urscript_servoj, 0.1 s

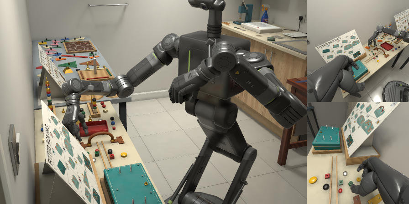R joints 41 29 -14 72 67 -81 -16, 555 -245 102, -20 34 -92, 87 50 0, 29, tips 15 16 124, 15 77 126, 6 43 74, -10 41 66, -22 39 60. L joints 74 52 -39 99 103 -91 15, 431 202 375, -27 -28 -92, -76 65 2, 29, tips 15 -16 124, 15 -78 125, 6 -44 74, -10 -41 66, -22 -39 59. Torso joints 345. Base. Camera 1232 872 826, -64 -65 -41, -71 70 1
servoj([0.7179, 0.5129, -0.2471, 1.2522, 1.1735, -1.4174, -0.2813]) # right
rq_move(178) # right
set_thumb([0.015, 0.016, 0.124]) # right
set_index([0.015, 0.077, 0.126]) # right
set_middle([0.006, 0.043, 0.074]) # right
set_ring([-0.010, 0.041, 0.066]) # right
set_little([-0.022, 0.039, 0.060]) # right
servoj([1.2977, 0.9099, -0.6736, 1.7316, 1.7979, -1.5925, 0.2535]) # left
rq_move(177) # left
set_thumb([0.015, -0.016, 0.124]) # left
set_index([0.015, -0.078, 0.125]) # left
set_middle([0.006, -0.044, 0.074]) # left
set_ring([-0.010, -0.041, 0.066]) # left
set_little([-0.022, -0.039, 0.059]) # left
set_torso([0.345])
set_base([0.000, 0.000, 0.0000])

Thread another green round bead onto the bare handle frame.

servoj([0.6823, 0.4892, -0.2506, 1.1650, 1.1669, -1.3427, -0.3753]) # right
set_index([0.015, 0.077, 0.125]) # right
set_ring([-0.010, 0.041, 0.065]) # right
set_little([-0.021, 0.039, 0.060]) # right
set_index([0.015, -0.077, 0.125]) # left
set_middle([0.006, -0.043, 0.074]) # left
set_ring([-0.010, -0.041, 0.065]) # left
set_little([-0.021, -0.039, 0.059]) # left
set_base([0.000, 0.000, 0.0001])
